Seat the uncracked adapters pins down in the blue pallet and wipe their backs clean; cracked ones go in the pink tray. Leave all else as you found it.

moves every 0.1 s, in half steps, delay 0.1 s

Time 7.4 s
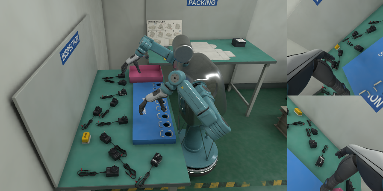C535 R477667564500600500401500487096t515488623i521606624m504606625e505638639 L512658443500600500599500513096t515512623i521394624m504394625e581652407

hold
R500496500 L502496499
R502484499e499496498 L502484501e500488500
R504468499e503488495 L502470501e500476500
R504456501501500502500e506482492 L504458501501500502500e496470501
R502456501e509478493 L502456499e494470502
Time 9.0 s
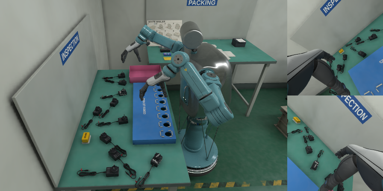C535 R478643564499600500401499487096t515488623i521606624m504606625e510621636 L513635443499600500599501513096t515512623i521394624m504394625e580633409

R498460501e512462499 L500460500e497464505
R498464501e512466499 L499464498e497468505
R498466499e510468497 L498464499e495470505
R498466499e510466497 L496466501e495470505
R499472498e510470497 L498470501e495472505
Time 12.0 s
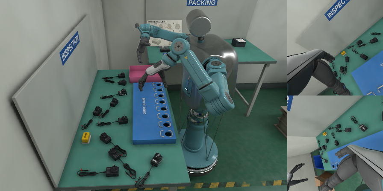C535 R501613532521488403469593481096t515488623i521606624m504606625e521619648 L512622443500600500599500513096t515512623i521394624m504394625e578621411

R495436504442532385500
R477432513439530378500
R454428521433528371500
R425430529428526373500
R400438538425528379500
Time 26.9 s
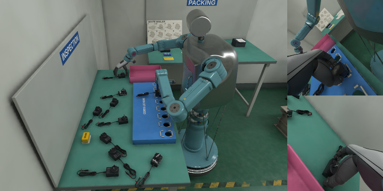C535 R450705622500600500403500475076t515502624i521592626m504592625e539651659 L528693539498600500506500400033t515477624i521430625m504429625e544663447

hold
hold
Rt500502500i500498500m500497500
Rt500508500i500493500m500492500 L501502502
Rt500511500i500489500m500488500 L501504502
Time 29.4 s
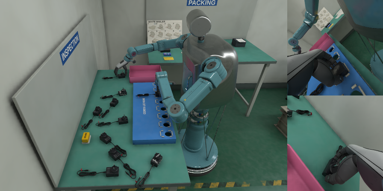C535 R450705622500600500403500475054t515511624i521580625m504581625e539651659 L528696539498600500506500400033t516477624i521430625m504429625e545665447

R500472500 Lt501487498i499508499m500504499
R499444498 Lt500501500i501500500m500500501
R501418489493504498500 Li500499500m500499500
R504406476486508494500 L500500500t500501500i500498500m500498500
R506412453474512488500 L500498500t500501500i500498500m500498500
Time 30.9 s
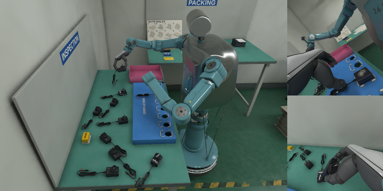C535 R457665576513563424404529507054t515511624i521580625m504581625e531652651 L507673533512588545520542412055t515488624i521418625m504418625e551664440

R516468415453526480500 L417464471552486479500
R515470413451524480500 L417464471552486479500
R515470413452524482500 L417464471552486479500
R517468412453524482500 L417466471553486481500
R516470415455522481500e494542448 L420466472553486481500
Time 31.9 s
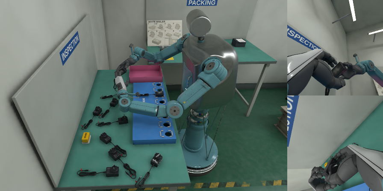C535 R463649537489499401421561508054t515512624i521580625m504581625e529670632 L465651523513507599559580487055t515488624i521418625m504418625e541672468

L495494557
L504498536e503504512
L504500513500500500500e502500499
hold
hold
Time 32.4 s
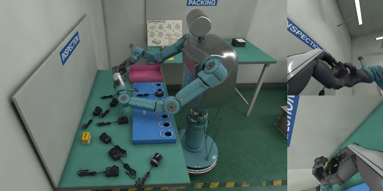C535 R463649538489499401421561508054t515512624i521580625m504581625e529670632 L463649532511501599560579493055t515488624i521418625m504418625e540672473

L500498500501498502500t500496500i500503500m500503500
L498498501501498504500t500491500i500508500m500509500
Lt500488500i500512500m500512500
L500498500t500489500i500512500m500512500
Lt500496500i500504500m500501500
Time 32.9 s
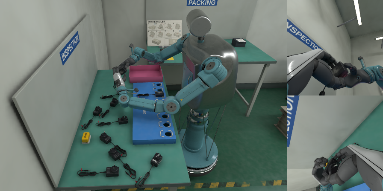C535 R463649538489499401421561508054t515512624i521580625m504581625e529670632 L463649533510501599559580494041t515481625i521425625m504425625e540672473

Lt501493499i500503499m500501499
Rt501523497i499485498m501491499 Lt502482495i499509497m500504497
R500498500t500508500i500495500m500497500 L500498500t502472491i499516495m501509497
Rt500499500i500501500m500501500 L500496500t502474492i499517495
R502496499t500499500i500501500 L500496500t502473491i500519495m501511497
R502496499t500499500i500502500m500502500 L500494500m500511497
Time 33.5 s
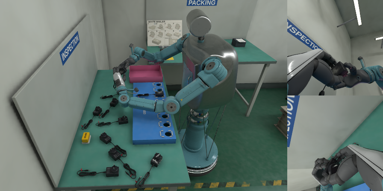C535 R463649538489499401421561508056t515510625i521581626m504582626e529670632 L463649532510501599559580494033t515477624i521429625m504428625e540672473

R500496500t500498500i500502500m500502500
R501498504t500495500i500505500m500506500 L501498496
R504504528t500491500i500509500m500510500 L502502479496502501500
R506510552502498501500t500493500m500507500 L505508459489502505500
R501514548514486513500t500497500 L517510450476506511500
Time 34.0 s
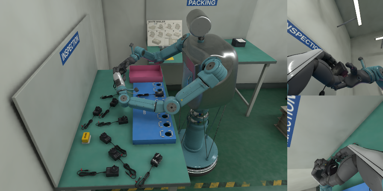C535 R463649541489499401421560508071t515503625i521589626m504590626e532669637 L464649529511503599559581491033t515477624i522430625m504429625e540672470

R496518524528474526500 L529508448464510514500
R491520498534470532500 L536506449459510516500
R489520484534468534500 L536508451459510516500
R490520478534468534500 L537508454457512516500
R491520475536468534500 L537508454457512516500e507462436
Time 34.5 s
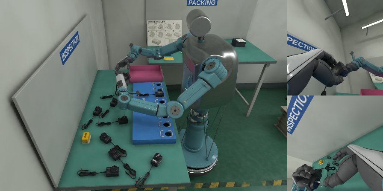C535 R463654545508521403409541502075t515502625i521592626m504592626e529662640 L471652517515533593548580464033t515477624i522430625m504429625e542667456

R491520475536468534500 L539508454456512514500
R491518474534468534500 L539508454457512516500
R493518475534468534500 L540508456457512516500
R493520475536468534500 L540510458457512516500
R495520472536468534500 L540508456457512516500
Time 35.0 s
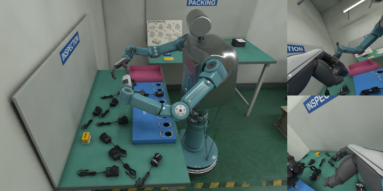C535 R461661539523555420403513482075t515502625i521592626m504592626e520656633 L482656504517570570531564429033t515477624i522430625m504429625e545658441

R495520472534468534500 L538510456457512516500
R495520474534468534500 L538510458457512516500t503472492
R495522474536468534500 L541512460457512516500
R496522472536468534500 L540512458457510516500
R496522472534468534500 L542514457457510516500
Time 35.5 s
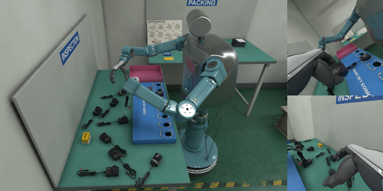C535 R459668532519586453413493451075t515502625i521592626m504592626e513649622 L493661490508595531514530406033t515478624i522430625m504429625e551649429

R497522474534468534500 L553520460460510513500
R497522474534468534500 L566528467464510512500e545482461
R498522471534468534500 L573538480475508509500e559492459
R498524471534468534500 L579546493488504503500e569500462
R499524473534468534500 L581550501
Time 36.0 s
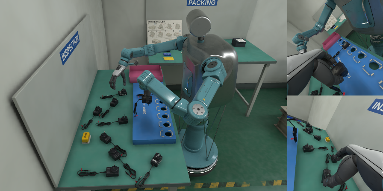C535 R458675526499599486435489425075t515502625i521592626m504592626e509644611 L509669481499600500505501400033t515478624i522430625m504429625e565645419

R497530476534468532500 L580552503
R492544477534470532500 L571554503
R488558480531472529500e499500465 L561556504
R485562492520482519500e500508477 L547548504
R484554500509492510500 L534538501
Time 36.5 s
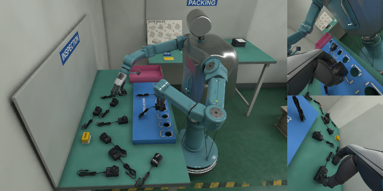C535 R455685521473596510459498409075t515502625i521592626m504592626e508642603 L527682481499600500505500400033t515478624i522430625m504429625e580645414

R488534503 L517520502
R496512501 L504506501
hold
hold
R495518504 L498506499
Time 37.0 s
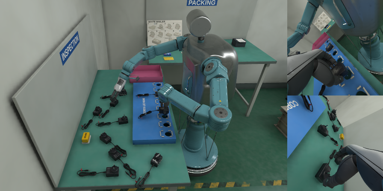C535 R453692521468594513462500407075t515502625i521592626m504592626e509645602 L531687482499600500504500400033t515478624i522430625m504429625e584644412

R487536506 L498514499498498501500
R483546507 L498518501
R485546506 L500518500
R487540506 L500516500
R491532505 L500514500
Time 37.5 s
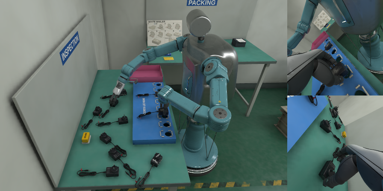C535 R450702523468594513462500407075t515502625i521592626m504592626e511649600 L531691482499600499505499400033t515478624i522430625m504429625e584645413

R495518504
L500502500
hold
hold
Rt500504500i500495500m500495500 L500502500
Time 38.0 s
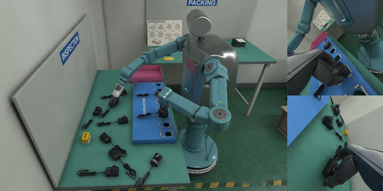C535 R448705523468594513462500407075t515502625i521592626m504592626e511650599 L531692482499600499505499400033t515478624i522430625m504429625e584646413

Rt500510500i500490500m500489500 L500504500
Rt500510500i500489500m500488500 L501506502
Rt500510500i500489500m500489500 L501508502
Rt500503500i500495500m500498500 L500510500
Rt500504500i500498500m500498499 L500512500
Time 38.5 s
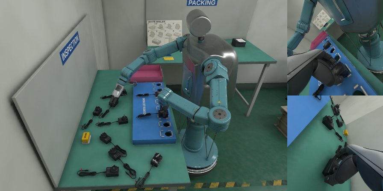C535 R448705523468594513462500407057t515509625i521582626m504581626e511650599 L531694482499600499505499400033t515478624i522430625m504429625e584646413

Rt501516498i500492499m500495498 L500510500
Rt502527496i499485498m500491498 L500510500
Rt502529495i499483497m500490498 L500508500
Rt502530494i499480496m500487497 L500508500
L500506500
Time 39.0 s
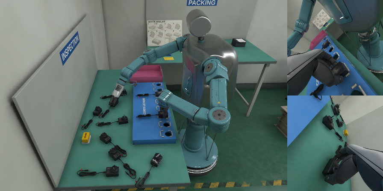C535 R448705523468594513462500407054t515511625i521580626m504581625e511650599 L531696482499600499505499400033t515478624i522430625m504429625e584647413

L500500500t504472491
Rt501530494m501488498
hold
hold
hold
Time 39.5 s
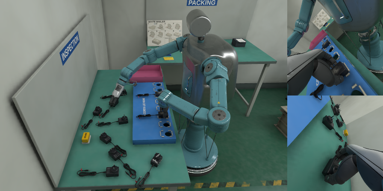C535 R449705523468594513462500407054t515511624i521580625m504580625e511650599 L531696482499600499505499400033t516478624i522430625m504429625e584647413

hold
R500472500 Lt502474493i499516496m500508498
R500442500499500498500 L499500498t501488497i499507498m500504499
R500412500496506493500 Lt500501500i500499500m500499500
R501402504491512484500 L500498500
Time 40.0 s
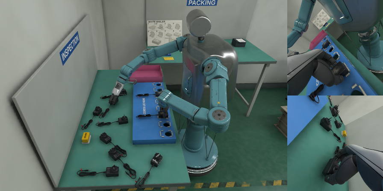C535 R448699523469594513462500407054t515511624i521580625m504580625e510648600 L531696482499600499505499400033t517478624i521429625m504429625e584647413

R500414506484520473500 Lt500502500i500499500m500498500
R500436506477526463500 L500496500t500502500i500498500m500498500
R500456506476528459500 L500484500t500503500i500496500m500496500
R502468506476528459500 L498466501t500509500i500491500m500491500
R502474508476530459500 L492448502504498499500t499508500
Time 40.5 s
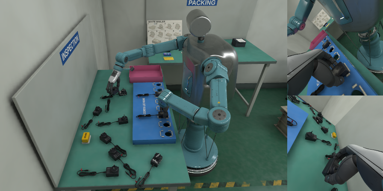C535 R450680524496600501445499416054t515511624i521580625m504580625e508640601 L531695482499600499505499400040t516481624i521426625m504426625e584647413

R500476508476530457500 L483438507507494496500
R500476508476530457500 L464440514514488490500t499502500
R502476508476528459500 L447446519521484486500
R503476510477528461500e499496511 L437454521525482485500
R503478510476530459500e500498515 L432460525527480484500
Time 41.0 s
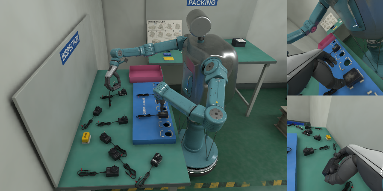C535 R452672525534590473424509435054t515511624i521580625m504580625e508639601 L522679485506599512515511402056t515489624i521418625m504418625e575648416

R503476510476530459500 L432462525526480482500
R505478509476528459500 L432464525526480482500
R505478509476528459500 L432464523527480484500
R507478509476530459500 L432462525527480484500
R507480509476530459500 L434462524527478484500
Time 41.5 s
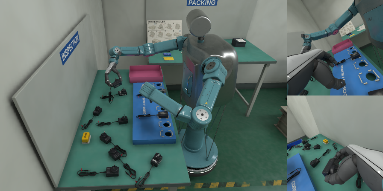C535 R453666527552567446416526452054t515511624i521580625m504580625e508641604 L506669492516592535534528410056t515489624i521418625m504418625e564652422

R507480509476528459500 L434464524527478484500
R508480508476528457500 L434464524527480484500
R508478508476528457500 L434464524527480484500
R508480508476530459500 L434464524527480484500
R510478508476530459500 L434464524526478482500e466500528
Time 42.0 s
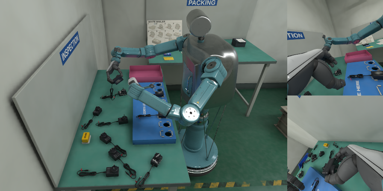C535 R455659528553531421420550466054t515511624i521580625m504580625e511648612 L488659500521577560554542427056t515489624i521418625m504418625e553655431

R512480507476528459500 L435466526526478482500e468498527
R512478505476528459500 L435466526527480484500
R512480505476528459500e523526537 L437464526527480484500
R512480505477528461500 L437466528527478484500
R511484503480524466500 L441470535527478484500
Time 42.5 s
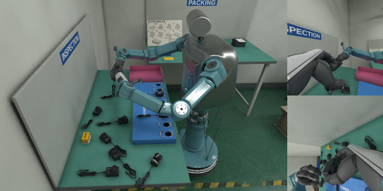C535 R458651529531492405437573473054t515511624i521580625m504580625e517658623 L469647508518554582575547453056t515489624i521418625m504418625e543655442

R509484502484518473500 L448480543523482485500
R505492503489510484500 L467496553516488489500
L489512559507494496500
R500500500 L501520549
L504516536
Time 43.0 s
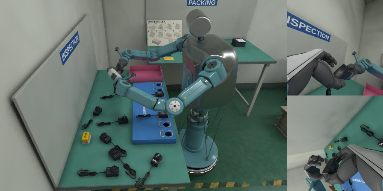C535 R459648530518478404446580472054t515511624i521580625m504580625e519660626 L460644520512540591584545469056t515489624i521418625m504418625e539658449

L503508520
hold
hold
hold
Lt500494500i500506500m500506500
Lt500488500i500511500m500511500
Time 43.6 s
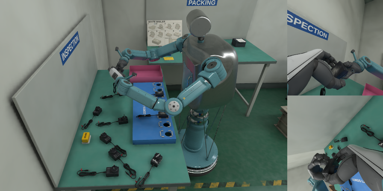C535 R459648529518478404446579472054t515511624i521580625m504580625e519660626 L460646525512540591583546469055t515489624i521418625m504418625e539659451

Lt500488500i500512500m500512500
Lt500489500i500512500m500512500
Lt500498500i499500500m500501500
Lt501492498i499505499m500502499
Lt502480494i499512496m500505497
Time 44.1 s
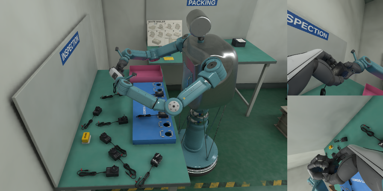C535 R459648529518478404446579472054t514511624i521580625m504580625e519660626 L460646525512540591583546469036t515479625i521429626m504429626e539659451

Lt502473491i500518494m500509496
Lt502475492i500518495
Lt502473492i499520495m501512497
hold
hold
hold
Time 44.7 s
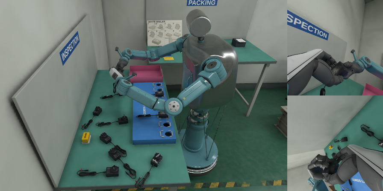C535 R459648529518478404446579472054t514511624i521580625m504580626e519660626 L460646525512540591583546469033t515477624i521429625m504429625e539659451

B500504499
B500516494
B500532488
L502502493502500499500 B501544484
B501551482
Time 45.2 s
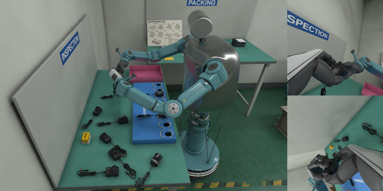C535 R460648522515478404445579474054t514511624i521580625m504580626e523660617 L461646518515540591582546467033t515477624i520429625m504429626e537660441

B501550482
B500543485
L501500502 B500530489
B500514495
hold
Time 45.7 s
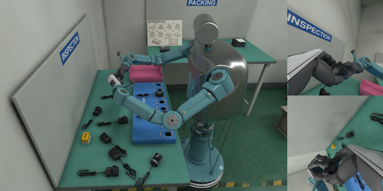C535 R461648509510479403444580477054t514511624i521580625m504580626e529660602 L462646504519539590581546463033t515477624i520429625m504429626e534660426

hold
hold
hold
hold
hold
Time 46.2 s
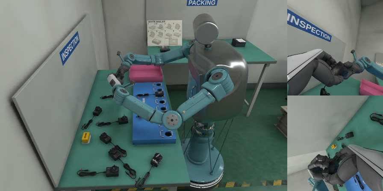C535 R461648510510478403444579476054t514511624i521580625m504580626e529660601 L462646505519539590581546463033t515477624i520429625m504429626e534660425

R500498500t502526496i500484498m500490498 L500498500
R500496500t501511499i500493499m500496499 L500496500
R500496500t500499500i500501500m500501500 L500496500
R500496500t500499500i500501500 L500496500
R500496500t500498500i500502500m500502500 L500496500
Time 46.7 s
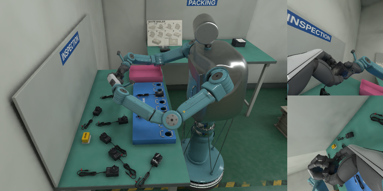C535 R461648510510478403444579476057t514509624i521581625m504582626e529660601 L462646505519539590581546463033t515477624i520429625m504429625e534659425

R501498504t500498500i500502500m500502500 L501496496
R497508528t500496500i500504500m500504500 L502498479497502503500
R495520551503498503500t501492500i500510500m500510500 L507498457491506507500
R493528566514490513500t501494500i500508500 L522504438481514514500
R493528564527482524500m500506500 L539512429472520520500
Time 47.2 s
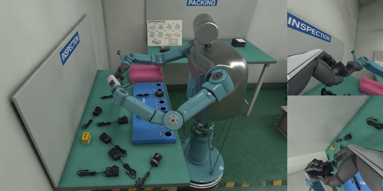C535 R460651519514483402442578478073t515502624i521591625m504591626e530660605 L464646497521547586576547455033t515477624i520430625m504429625e535657421

R493524552535478530500 L548516427467524524500
R494522539538476533500 L553518427464526527500
R494520533539476535500 L555520427464528527500
R496520530539476535500 L555520429463528525500e522470452
R498520530539476535500 L555520429463526525500
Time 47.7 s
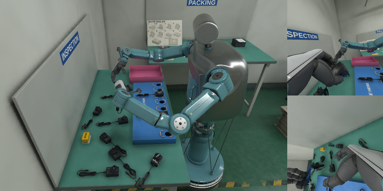C535 R459658530533523409423563488075t515501624i521592625m504592626e527652607 L478653477524576560552542426033t515477624i520430625m504429625e540651408

R500520529538476533500 L555520429464526527500
R498520530538476533500 L556522431464526527500
R498522530539476535500 L556522431463526525500
R499522527539476535500 L556522431463526525500
R501520527539476535500 L558522430463526525500
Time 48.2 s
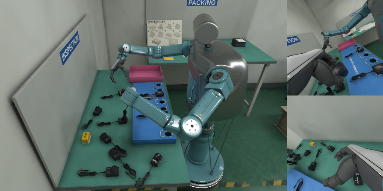C535 R459666539538563432409540487076t515501624i521592625m504592626e525646608 L492659456513596526524523406033t515477624i520430625m504429626e550646397

R501522527538476533500 L562526433465526522500
R501522527538476533500 L567530440468524521500
R501524527538476533500e508486521 L574540461477516515500e577480454
R503524526539476535500 L584546481488508508500
R505524528539476535500 L588552495
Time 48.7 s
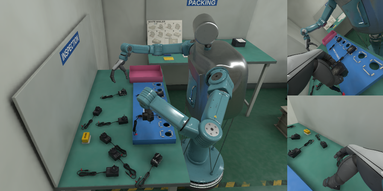C535 R459673548524592468404516476076t515501624i521592625m504592626e527642612 L511669443499600501505501400033t515477624i520430625m504429626e568641385

R505530526538476533500 L585554501
R503546526536478532500 L578558504
R504562522533480528500 L569560504
R502566516522486519500 L553554504
R502558506508494508500 L536540503
